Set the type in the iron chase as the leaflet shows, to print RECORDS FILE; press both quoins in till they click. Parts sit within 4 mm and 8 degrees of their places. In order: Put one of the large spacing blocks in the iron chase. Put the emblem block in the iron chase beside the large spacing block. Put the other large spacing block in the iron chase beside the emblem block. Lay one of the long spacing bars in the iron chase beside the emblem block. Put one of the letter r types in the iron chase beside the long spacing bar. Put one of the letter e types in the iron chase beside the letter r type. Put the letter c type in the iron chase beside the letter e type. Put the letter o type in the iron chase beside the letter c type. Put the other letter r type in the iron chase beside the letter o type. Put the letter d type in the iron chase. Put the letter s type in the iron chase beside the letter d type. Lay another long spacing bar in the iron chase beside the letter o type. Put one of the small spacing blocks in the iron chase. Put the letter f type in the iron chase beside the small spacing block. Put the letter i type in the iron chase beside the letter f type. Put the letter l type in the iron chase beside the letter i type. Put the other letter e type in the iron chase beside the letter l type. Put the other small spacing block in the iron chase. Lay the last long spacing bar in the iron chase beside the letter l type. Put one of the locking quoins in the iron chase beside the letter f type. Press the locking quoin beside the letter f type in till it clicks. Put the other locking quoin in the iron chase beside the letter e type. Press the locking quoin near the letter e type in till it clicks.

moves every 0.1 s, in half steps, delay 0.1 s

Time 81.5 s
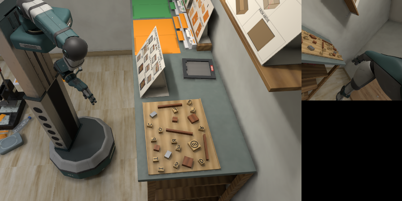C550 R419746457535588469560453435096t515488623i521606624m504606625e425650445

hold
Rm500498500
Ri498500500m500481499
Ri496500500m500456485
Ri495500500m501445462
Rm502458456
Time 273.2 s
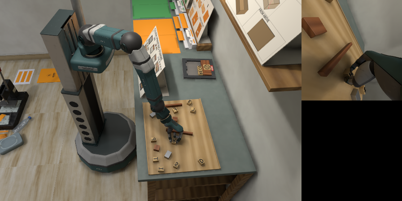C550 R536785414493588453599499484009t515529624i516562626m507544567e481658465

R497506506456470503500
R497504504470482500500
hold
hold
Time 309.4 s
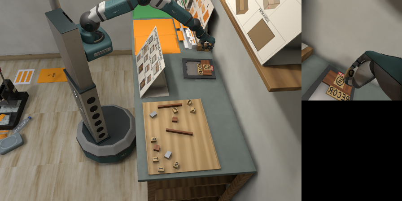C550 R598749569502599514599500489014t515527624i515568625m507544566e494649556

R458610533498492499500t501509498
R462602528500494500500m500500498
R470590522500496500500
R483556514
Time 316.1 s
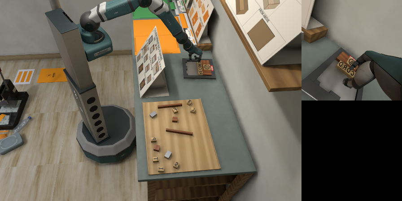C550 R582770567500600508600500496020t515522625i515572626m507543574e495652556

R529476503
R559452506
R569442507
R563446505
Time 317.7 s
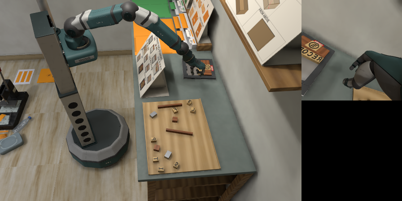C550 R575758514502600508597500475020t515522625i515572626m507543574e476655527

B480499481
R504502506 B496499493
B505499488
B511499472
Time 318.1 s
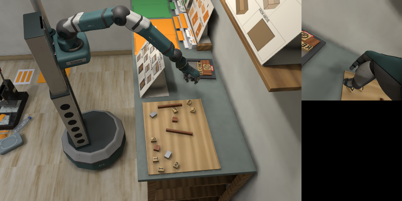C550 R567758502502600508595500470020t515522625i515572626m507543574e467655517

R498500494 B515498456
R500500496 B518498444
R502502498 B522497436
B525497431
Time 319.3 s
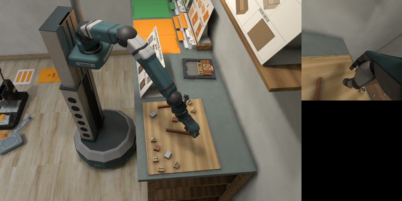C550 R554758407506600506566500425020t515522625i515572626m507543574e476655474

R498498501 B508499478
R499498503 B504499491
R500498504
hold
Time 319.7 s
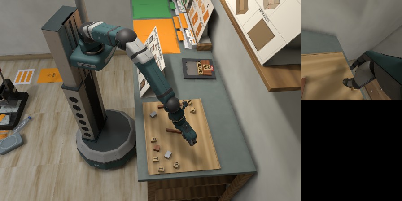C550 R551758399506600505562500422020t515522625i515572626m507543574e476655468

hold
hold
R482526471485478514500 B500500500
R462552443472456527500
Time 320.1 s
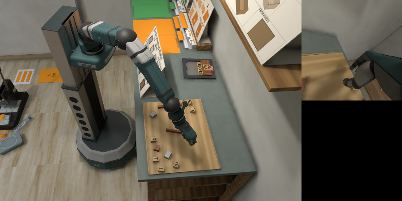C550 R550758398505600504564500423020t515522625i515572626m507543574e476655468

R452566431465450531500
R454566434463452528500
R462564451470464519500
R473558468479478511500
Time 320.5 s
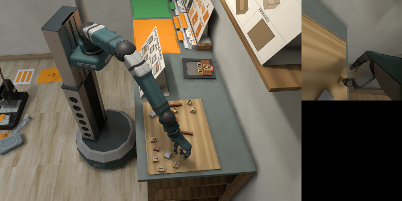C550 R540772384487596477586500450020t515522625i515572626m507543574e474667462

R485536483489490505500
hold
R500500500
hold
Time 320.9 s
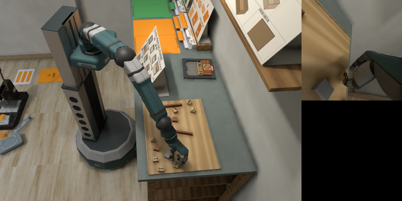C550 R538778380485594470590500456020t515522625i515572626m507543574e473673460

hold
R498512497
R497522495
R497528495
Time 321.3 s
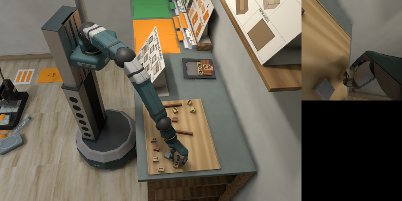C550 R537780380485594470590500455020t515522625i515572626m507543574e473674459

R497526495500500500500
R498518497
hold
hold
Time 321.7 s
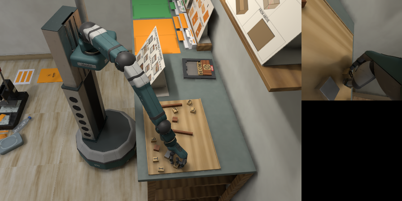C550 R537785379485594470589500455020t515522625i515572626m507543574e473680459

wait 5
Rt500505500i500492500
hold
Rt500505500i501492499
Rt500505500i501492499
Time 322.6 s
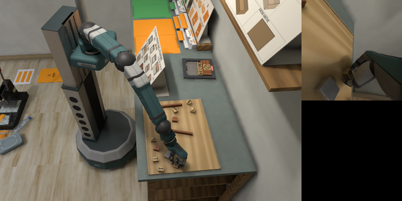C550 R537784379485594470589500455013t515526625i515565626m507543574e473680459

Rt500505500i501493500
Rt500501500i500499500
Rt500505498i500496498m500500498
Rm500500497
Rt500508498i501493498m500500497
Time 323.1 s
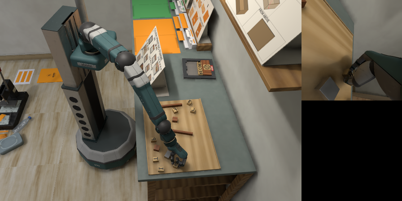C550 R537784379485594470589500455010t515528625i516562626m507544574e473680459

R500498500m500500497
Rm500500497
Rm500500497
hold
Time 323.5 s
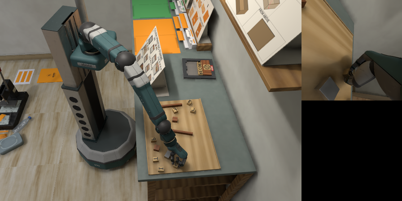C550 R537784379485594470589500455009t515529624i516562626m507544570e473680459

Rm500500497
R500502500
R499502503492492503500
R499502506479478508500
R500504507470468512500
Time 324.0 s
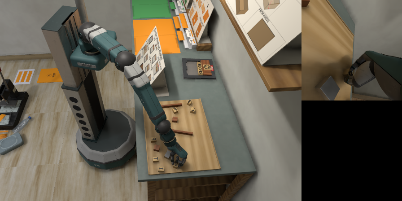C550 R537784379485592465591500459009t515529624i516562626m507544567e473679459

R500504507465466512500
R497506507461470510500
R497506507459472507500
R499506506468480506500
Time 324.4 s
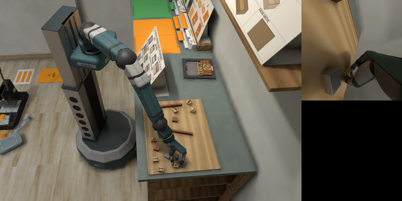C550 R537785379489578438598499482009t515529624i516562626m507544566e474677460

R499502503483490503500
hold
hold
hold
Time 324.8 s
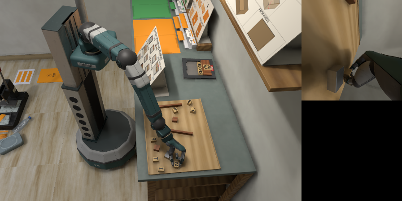C550 R537785380493570429599500489009t515529624i516562626m507544566e475678460

Rt501503499i501496499
Rt499500500i500499500
Rt500498500i500502500
Rt500496500i500504500
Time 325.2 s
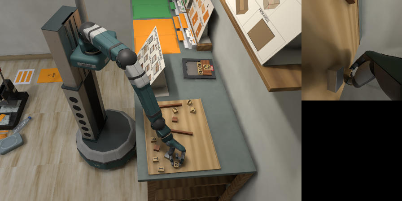C550 R537785380492570429599500489010t515528624i516562626m507544566e475678460

Rt500495500i499508500m500500502
Rm500500505
Rt500499500i499504500
Rm499500505
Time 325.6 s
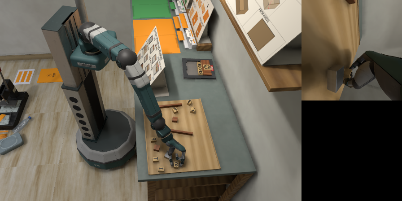C550 R537785380492571429599500489018t515523624i515570626m507544570e475678460

Ri500499500m499500502
Rm500500502
Rm500500502
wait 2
R500484500
R500468500
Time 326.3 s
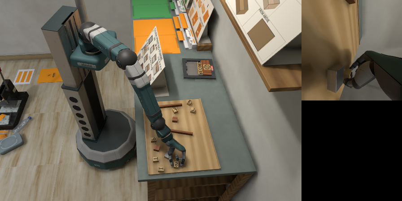C550 R537785380492571429599500489018t515524624i515570626m506543574e475678460

R500460500
R500462500
R500476500
hold
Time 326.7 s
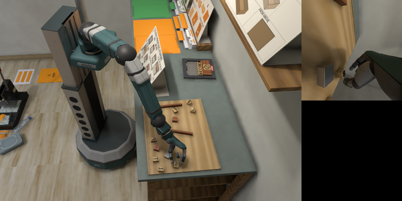C550 R537777380493570429599500489018t515524624i515570626m506543574e474671461

hold
hold
R499496494529518494500t500494500i500506500
R496492490555538489500
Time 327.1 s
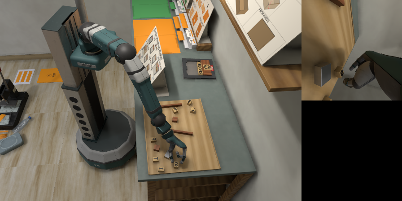C550 R537777380492572431599500488018t515524624i515570626m506543574e474670461

R495490489560550483500
R495494489556556479500
R495496492550560474500
R493496493543564471500
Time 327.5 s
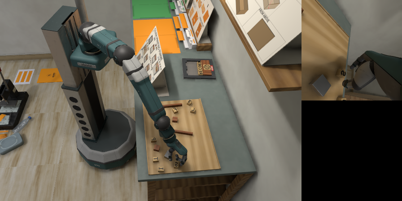C550 R535776379485595473587499451026t515518624i515576626m506543574e472671459

R490498492536566468500
R489498493532566464500
R488500496527566460500
R486500497523566457500
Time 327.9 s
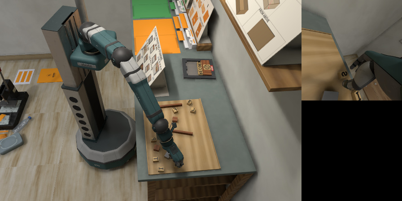C550 R534776379505600503553499415026t515518624i515576626m506543574e470672457

R486502500518562453500
R485504502512560448500
R485506502507554444500
R488512503503546448500
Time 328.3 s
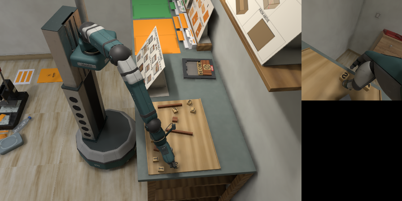C550 R533776379543590504509499400026t515518624i515576626m506543574e468668456

R498526501502526466500
R509538499500510486500
R516536499500500496500
R516528499499500498500
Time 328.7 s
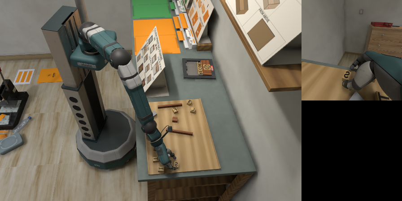C550 R534781379561579496493501400026t515518624i515576626m506543574e468673456

R509516499499500498500
hold
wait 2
Rt501506500i500493499
hold
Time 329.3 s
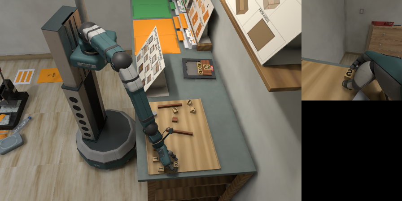C550 R536784379562578496493500400026t515518624i515576626m506543574e469678456

Ri500494500
Rt500504500i500496500
Rt500504500i500496500
Rt500504500i500495500
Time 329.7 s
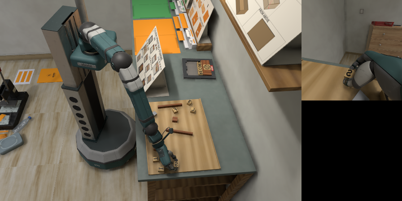C550 R535784379562578496493500400017t515524624i515569626m506543574e469678456

Rt500501500i500498500
Rt500504499i501495499m500500498
Rm500500497
Rt500507499i500493499m500500497
Rm500500497
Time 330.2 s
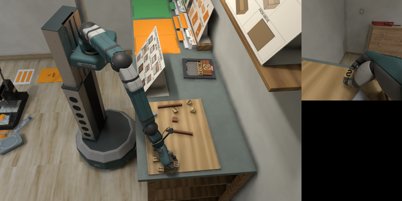C550 R535784379562578496493500400015t515525624i516567626m506544573e469678456

Rm500500497
Ri501494498m500500497
hold
R500502500m500500497
R500502500499494510500
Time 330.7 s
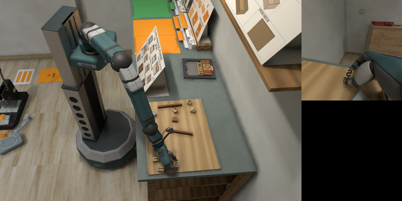C550 R536784379562578496493500400014t515526625i515566625m506544568e469678456

R503500498500482526500
R505498497499472536500
R508498497498468539500
R506498499497466537500
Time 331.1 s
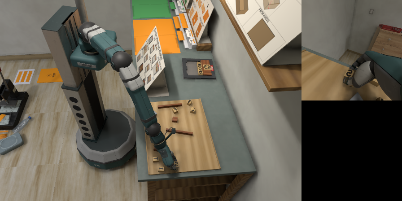C550 R536784378546589503508499400014t516526625i515566625m506544566e469677456

R506498499493464535500
R507500500491462531500
R507500500490460530500
R506500501488460529500
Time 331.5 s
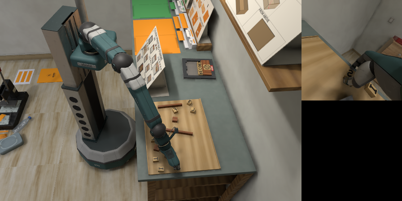C550 R536785378520598508535500406014t515526625i515566625m506544566e470680456

R506500501485460526500
R504500502488470519500
R503498501495486510500
R501490502499496503500
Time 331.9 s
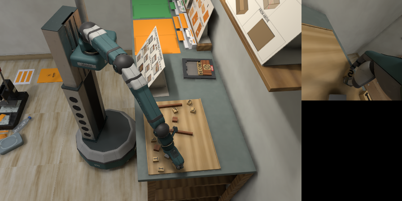C550 R536784378502600502557500418014t515526625i515566625m506544566e471682457

R500474500
R499460498503510493500
R496454498508526483500
R514450515510524482500
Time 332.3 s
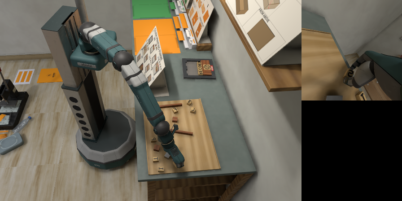C550 R536778378505600503553500415014t515526625i515566625m506544566e471678457

R549442545506506491500
R576438568503490498500
R585436574500484500500
R565450558500486500500
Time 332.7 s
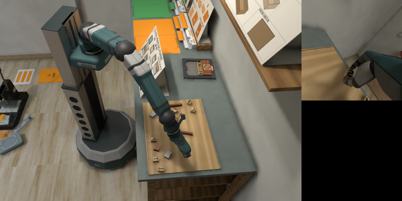C550 R548766389512599507551500414014t515526625i515566625m506544566e474667461

R531476528
R510496508
hold
R501500502
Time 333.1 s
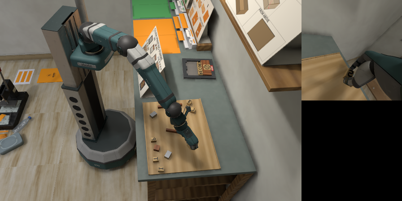C550 R554761394512599508555500417014t515526625i515566625m506544566e477662466

hold
R497500495
R484500470500504500500
R468500445500510500500
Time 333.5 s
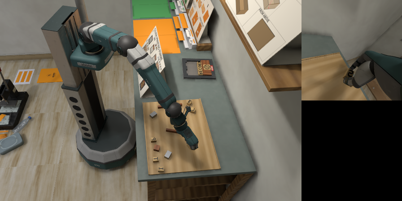C550 R553761393512599508555500416014t515526625i515566625m506544566e477662465

R460500433500512500500
R461500435500510500500
R476500461500506500500
R490500485
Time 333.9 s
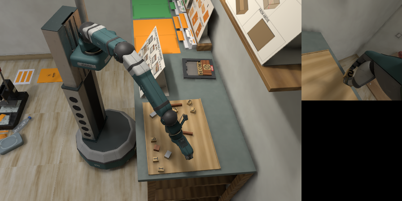C550 R546761380512599507548500412014t515526625i515566625m506544566e473668461

hold
hold
hold
hold
B497500502
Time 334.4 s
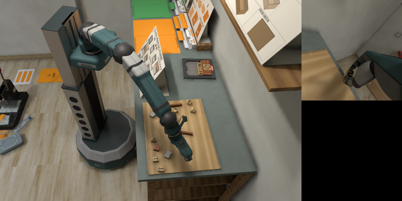C550 R545761379512599507548500412014t515526625i515566625m506544566e472669460

B489500506
B477500512
B465499518
B454499524
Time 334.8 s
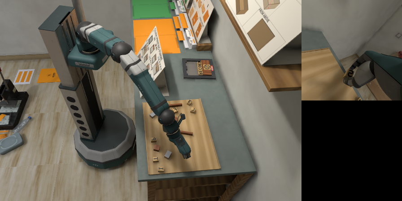C550 R543762384512599507550500413014t515526625i515566625m506544566e469669462

R499498503 B446499528
B440498531
B436498535
B434498534
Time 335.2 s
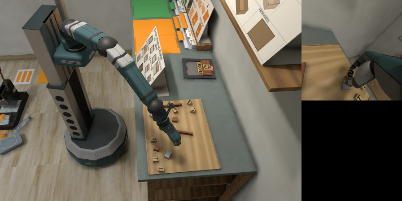C550 R532761402511599508558500418014t515526625i515566625m506544566e453669472

R498498501 B436498533
B440498532
B446498528
R502502499 B454499523
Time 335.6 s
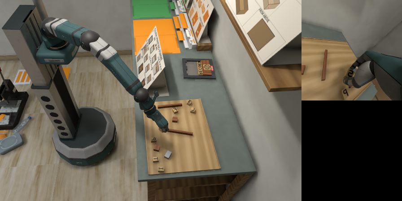C550 R517761421511599509566500424014t515526625i515566625m506544566e431668483

B464499517
R501502497 B476500512
B488500506
B501500506
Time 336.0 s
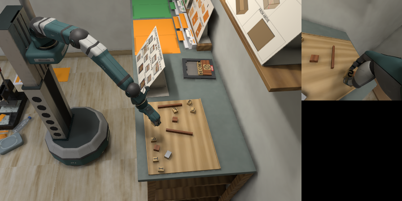C550 R508761429510599510569500428014t515526625i515566625m506544566e418668488

B514500513
B527500524
B539501535
R504502501 B549502544
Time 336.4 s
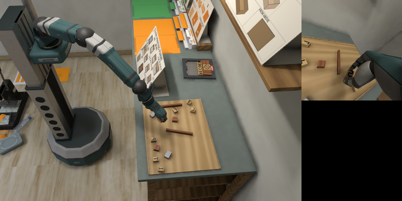C550 R520761437510599510572500431014t515526625i515566625m506544566e424668491

R505502503 B556502549
B561503553
B564503557
B565503556
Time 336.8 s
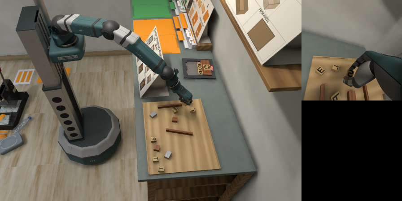C550 R559761469508599512582500443014t515526625i515566625m506544566e453668506

B563503554
B557503550
B550502543
Rt501507498i500495499 B541502534
